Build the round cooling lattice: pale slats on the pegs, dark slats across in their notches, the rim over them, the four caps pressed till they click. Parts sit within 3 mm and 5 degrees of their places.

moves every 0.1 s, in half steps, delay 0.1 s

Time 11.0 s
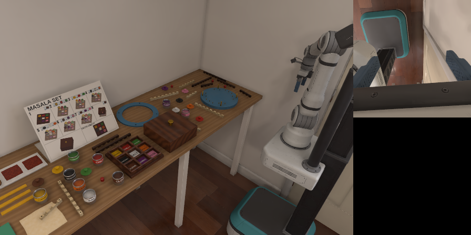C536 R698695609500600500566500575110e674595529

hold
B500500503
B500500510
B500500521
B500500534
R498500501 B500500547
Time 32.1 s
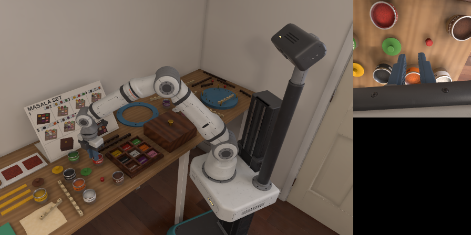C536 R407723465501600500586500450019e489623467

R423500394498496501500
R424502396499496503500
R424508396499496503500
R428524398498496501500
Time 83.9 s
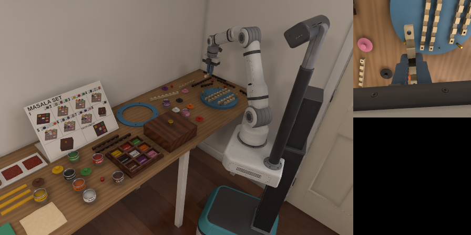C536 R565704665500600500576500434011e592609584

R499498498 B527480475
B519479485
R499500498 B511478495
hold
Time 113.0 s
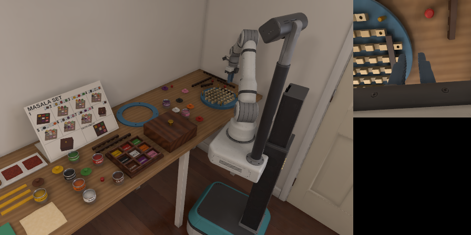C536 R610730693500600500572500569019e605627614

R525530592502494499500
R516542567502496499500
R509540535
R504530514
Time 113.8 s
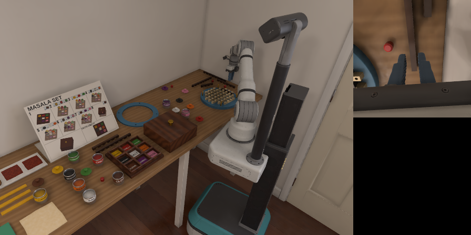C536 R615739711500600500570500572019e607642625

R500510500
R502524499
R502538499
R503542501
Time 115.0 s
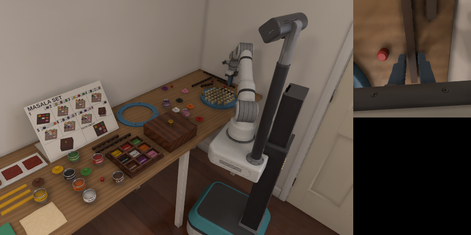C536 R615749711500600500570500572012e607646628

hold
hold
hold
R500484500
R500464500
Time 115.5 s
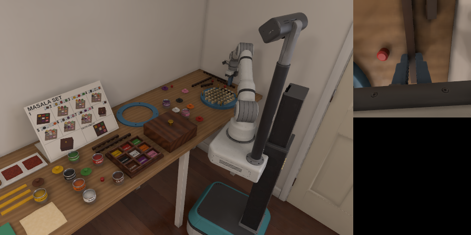C536 R615749711500600500570500572011e607646628

R500430496
R498410486
R489412450
R479436411500502500500
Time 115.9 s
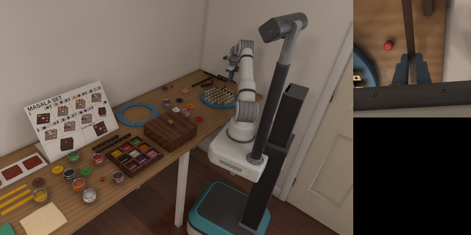C536 R615734709500600501570500572011e606635621

R473462383498506501500
R471484373498506501500
R470500371498506501500
R470508376498506501500
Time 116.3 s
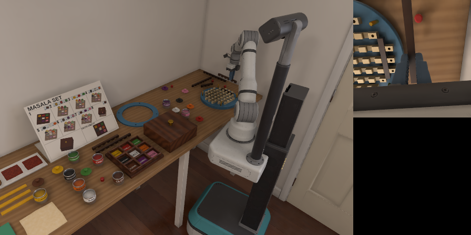C536 R609727685500600501572500569011e603617603

R475516393498506501500
R481524417
R489526448
R493522475
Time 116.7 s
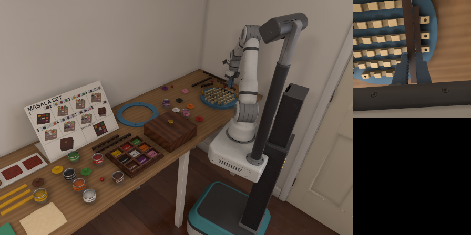C536 R604731665500600500574500567011e601610593

R498514490
hold
hold
hold
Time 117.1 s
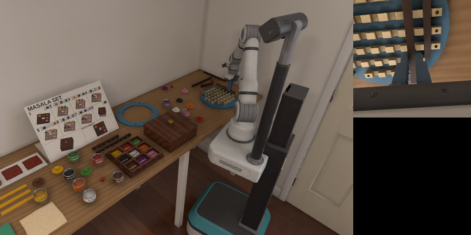C536 R604733663499600500574500567011e601610594

R501510502
R502520504
R503528503
R503528501501500497500
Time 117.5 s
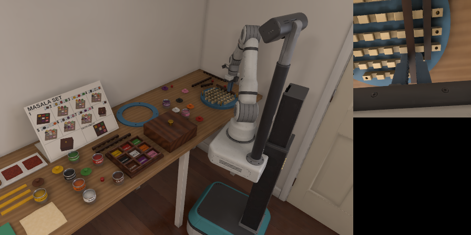C536 R604737663499600500574501567011e602612596

R500524500
R498518501
R500514500
R499512498
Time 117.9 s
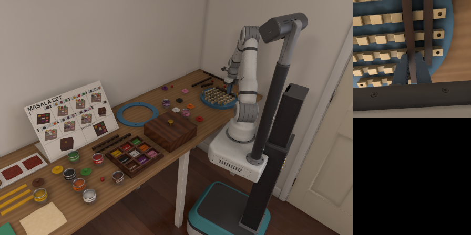C536 R604741663501600500574499567011e601614599

R499508498
hold
hold
R499502498
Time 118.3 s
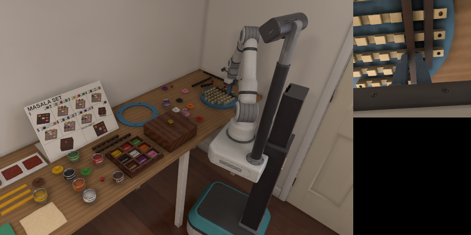C536 R604742663501600500574499567011e601614599

R500496500
R500492500
hold
R498504501
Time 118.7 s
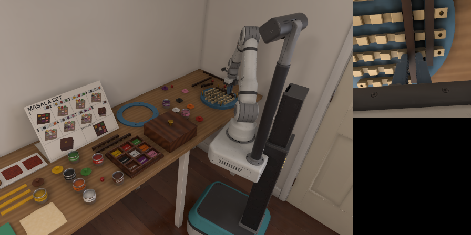C536 R604741663501600500574499567011e601613598

R500508500
R500506500
hold
hold
R500500500500500500510
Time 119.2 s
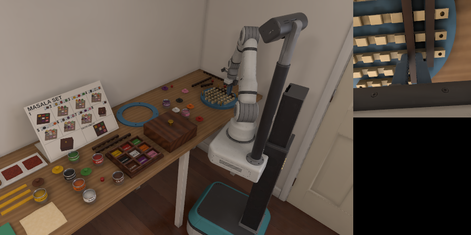C536 R604742663501600500574500567011e601614599

R500500500500500500508
hold
hold
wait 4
R500486500
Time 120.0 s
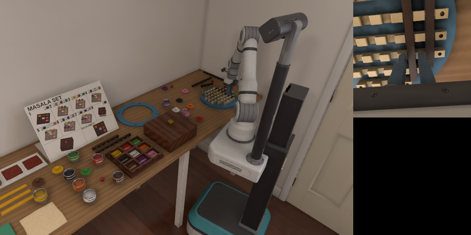C536 R604742663501600500574500567019e601614599

R497470503500498500500
R482450523500488500500
R463442546500472500500
R450454570500450500500
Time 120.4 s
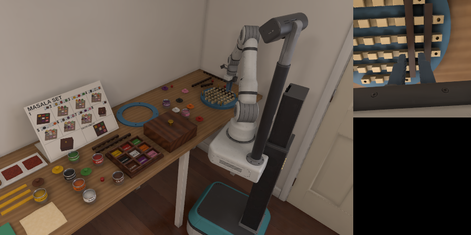C536 R600733668501600500568499574019e600612597

R441474580500434500500
R440490583500428500500
R442498577500426500500
R445502574501426502500
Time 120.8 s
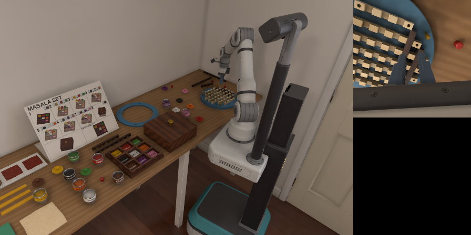C536 R588730684501600500524500597019e594619606

R446504576501426502500
R443508579500426500500
R441516580500430500500
R450528570503442501500
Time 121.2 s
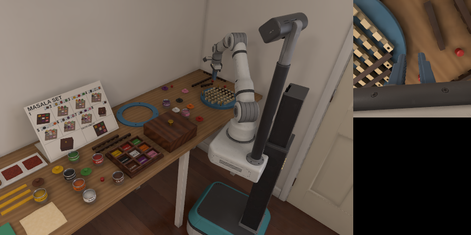C536 R576731700501600499472501596019e588631617

R460536554503458501500
R477534532503476501500
R489528516
R498514505500498500500
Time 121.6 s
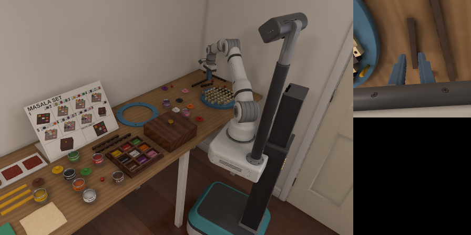C536 R571738708500600500452500588019e585641624

R500504500
R500500500
hold
R500502500
R500510500
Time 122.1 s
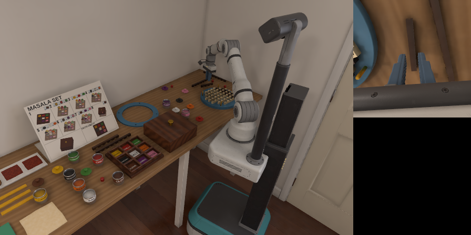C536 R571739708500600500452500588019e585642624

R502522499
R503534501
R503542501
R502536499501500502500
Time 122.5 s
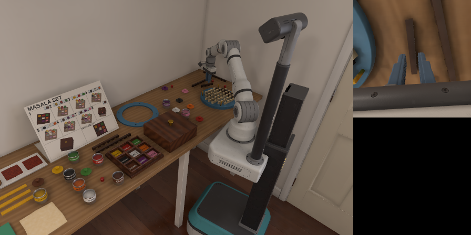C536 R571744709500600500452500588019e585645626

R500522500
R500508500
R500504500
hold
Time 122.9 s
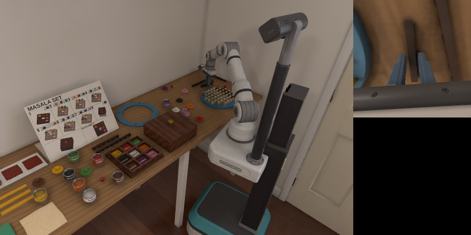C536 R571749709499600500452500588019e585646627

R502500499500500500481
hold
hold
hold
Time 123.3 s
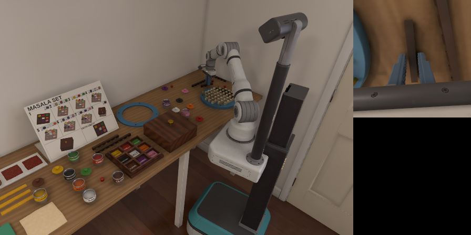C536 R571749709499600500452500588012e585646627

hold
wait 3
R500486500
R499466498
R499434498
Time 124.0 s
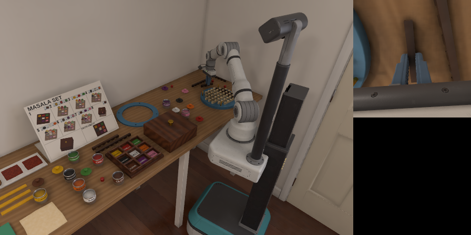C536 R571747709499600500452500588011e585644626

R500412489500504500500
R501414456500520500500
R501432417499538498500
R501458393499556498500
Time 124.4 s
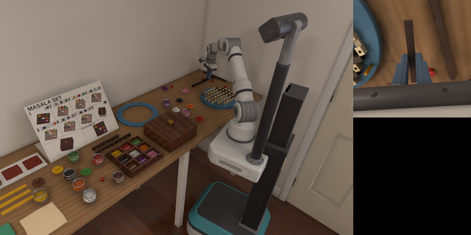C536 R571731703500600501461499592011e586630616

R501480386498566501500
R500496389498572501500
R500498395498574501500
R500500395498574501500
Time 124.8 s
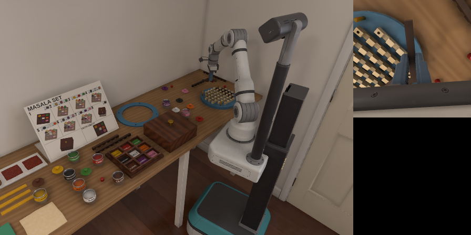C536 R571727680500600501508499600011e587616600

R500502395498572501500
R501506393498570501500
R501510393498568501500
R502516403498554501500
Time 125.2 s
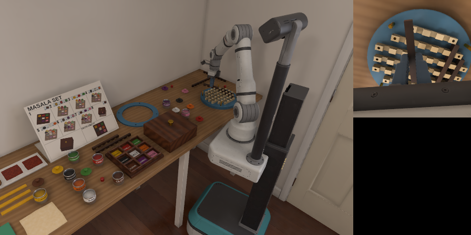C536 R571728658500600501556499583011e588607586

R501522421498538501500
R501524452497520499500
R501522478497508499500
R499514492
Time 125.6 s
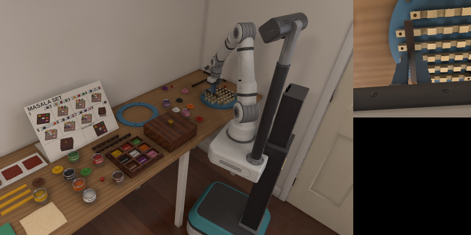C536 R571732644500600500574500567011e588605582

R499504498
hold
hold
R499514503503500501500
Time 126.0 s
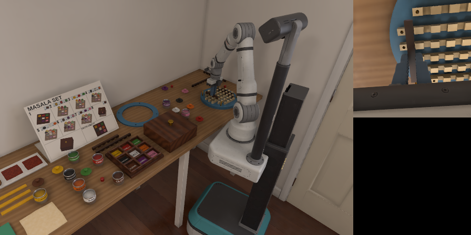C536 R571733643500600500574500567011e588605582

R498530501
R498534501
R498530501
R500524500
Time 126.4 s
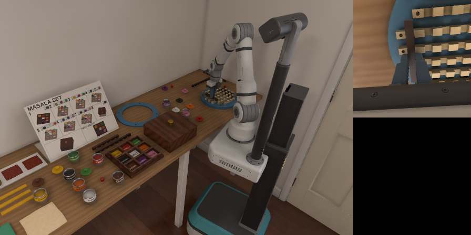C536 R571738644500600501574500567011e587607586

R502518499
R503510501
hold
hold
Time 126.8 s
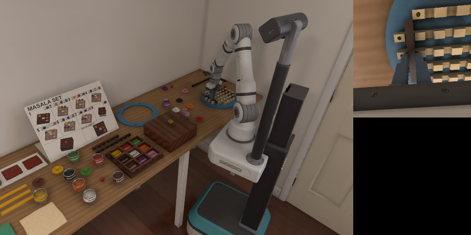C536 R571742644500600501574500567011e586608588

hold
R500500500500502500510
R500500500500500500508
R500500500500500500500
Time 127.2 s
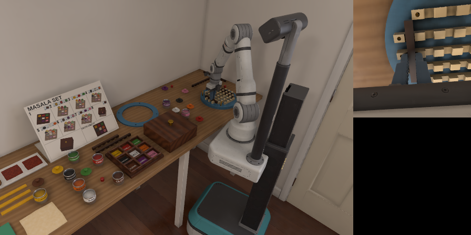C536 R571742644500600501575500566011e586608588

hold
hold
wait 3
R500486500
R498470505500502500500
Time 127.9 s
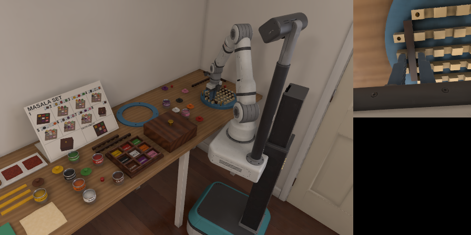C536 R571741644500600501575500566019e586608588

R490450528500512500500
R483444555500526500500
R472456586500546500500
R466474602498562501500
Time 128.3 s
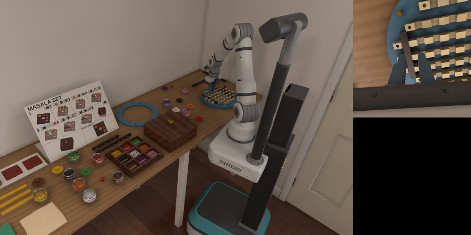C536 R568731654500600501586500551019e586608587

R465488605498570501500
R467496599500572500500
R471498593500574500500
R471500593501574502500
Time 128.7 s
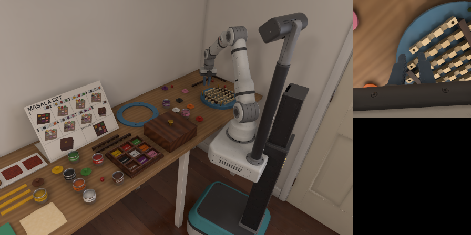C536 R561729675500600500600500502019e582617601

R471500593501574502500
R469502594500572500500
R467508599500570500500
R468518601502566499500
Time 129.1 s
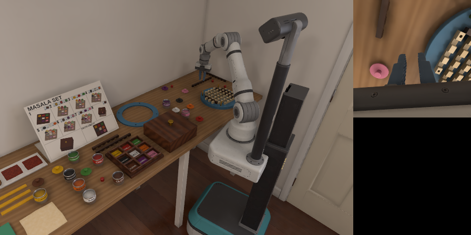C536 R554730695500600499588500452019e578630614

R473530588503554501500
R478536566501538502500
R488534538501522502500
R495528518
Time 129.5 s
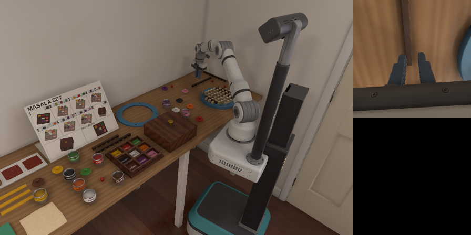C536 R550737709500600499569500428019e575646625

hold
R500504500
hold
hold
R500510500
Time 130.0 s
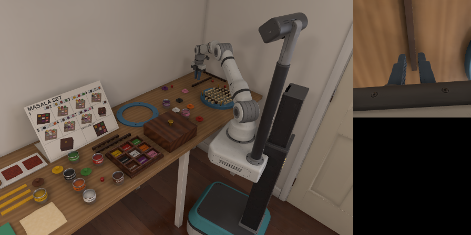C536 R550739710500600500569500427019e574647625

R500524500
R500538500
R500542500
R500534500
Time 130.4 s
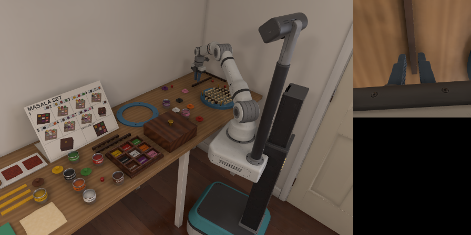C536 R549745710500600500569500428019e574650627

R500522500
R500510500
hold
hold
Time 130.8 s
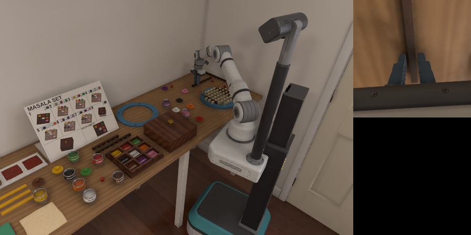C536 R549749710500600500569500428019e574652627

R502500499500502500481
hold
hold
hold
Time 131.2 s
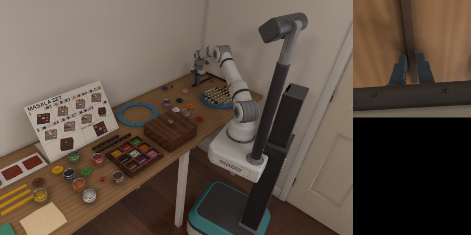C536 R550749710500600500568500427012e574652627

hold
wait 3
R500484500
R500462500
R501428497
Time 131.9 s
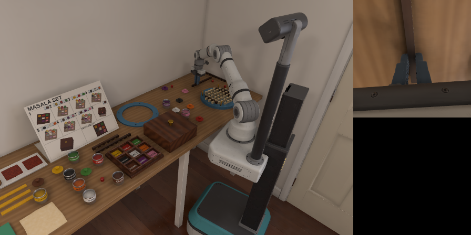C536 R550747710500600500568500427011e574650627

R507408491499504498500
R527414471499528498500
R547438451500554500500
R554464444500570500500
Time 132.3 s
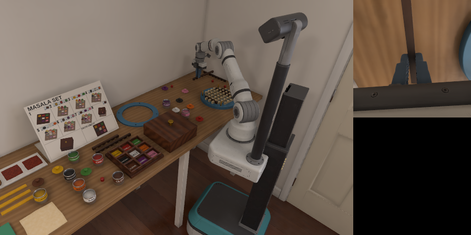C536 R553731706500600500558500419011e578637619

R550482445498574501500
R547494451498576501500
R546498454500576500500
R545498452500576500500
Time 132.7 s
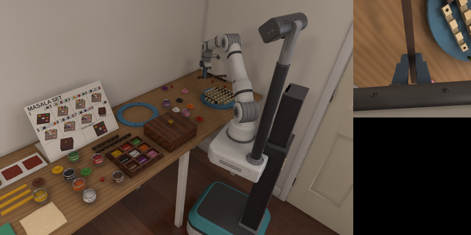C536 R564727695500600500508500400011e583626611

R545500452500578500500
R547504451498578501500
R548506451497574499500
R549514448497568499500
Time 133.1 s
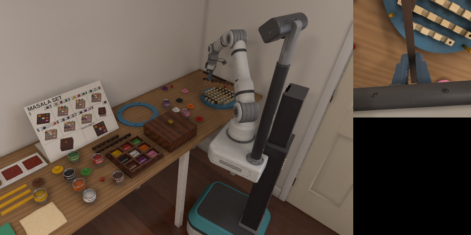C536 R573727685499600500454500411011e588619605

R547520451500558500500
R535522465500538500500
R518522481499516498500
R506514493499504498500
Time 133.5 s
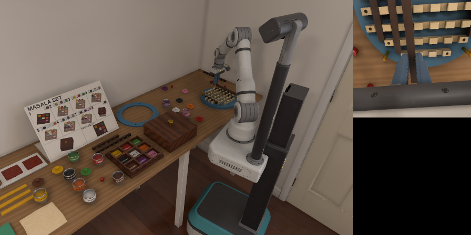C536 R581731677500600500426500433011e591616602

hold
hold
hold
R500510500
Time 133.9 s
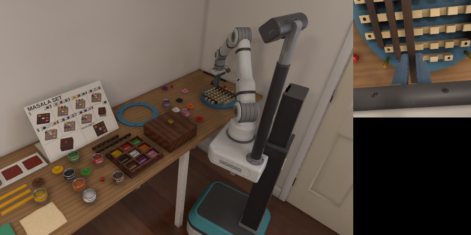C536 R582732676500600500425500433011e591616602

R502520499
R502530499
R501532502
R500528500
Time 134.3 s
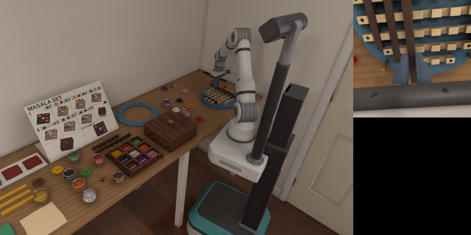C536 R582737676500600500425500433011e591619605

R502520499
R502514499
R500512500
hold
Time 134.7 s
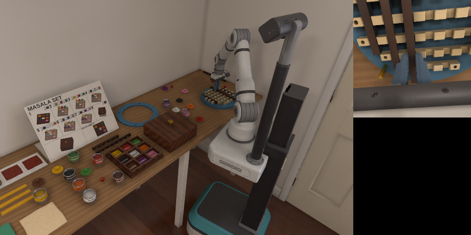C536 R582741676500600500426500433011e591620606

R500502500
hold
hold
R500500500500500500510
R500500500500500500508
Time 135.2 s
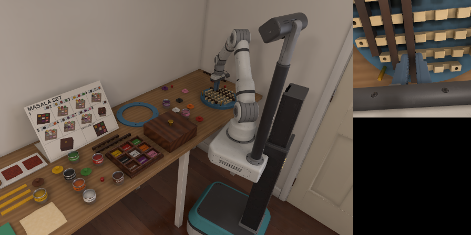C536 R582742676500600500426500433011e591620606

hold
hold
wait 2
R500484500
R495468498500498500500
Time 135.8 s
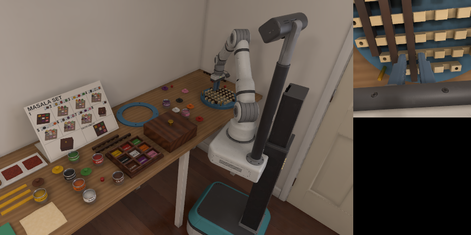C536 R582742676500600500426500433019e591620606

R474448481500488500500
R448444461500474500500
R423454442500458500500
R405476428500444500500
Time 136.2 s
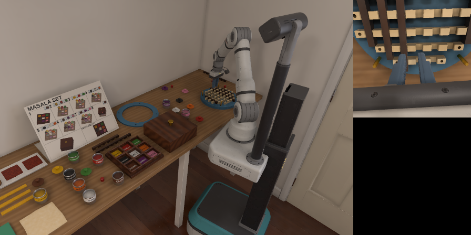C536 R575732671500600501435501424019e587613597

R398492425500434500500
R396498425500428500500
R401500427498426501500
R407500431498424501500
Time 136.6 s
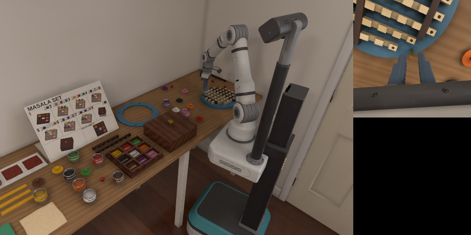C536 R553730656500600501477501403019e579609588

R410500434498424501500
R414500437500424500500
R417500440501426502500
R421500443499426503500
